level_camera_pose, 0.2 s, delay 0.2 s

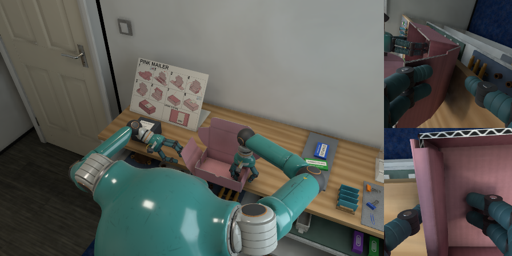R 212 1049 885, 4 100 -2, -91 5 42, 40, tips 0 -29 145, 12 28 147, -12 28 147. L -76 1002 968, 82 45 -34, -48 88 0, 36, tips 0 27 144, 12 -25 145, -12 -26 146. Base. Camera 1890, -1 65 76, 100 1 0
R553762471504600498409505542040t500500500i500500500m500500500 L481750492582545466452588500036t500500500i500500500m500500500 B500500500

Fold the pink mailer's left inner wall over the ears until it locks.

R552765471505600497409506542054i500513503m500514503 L487747493582542461461591517007t500489498i500508499m500510499
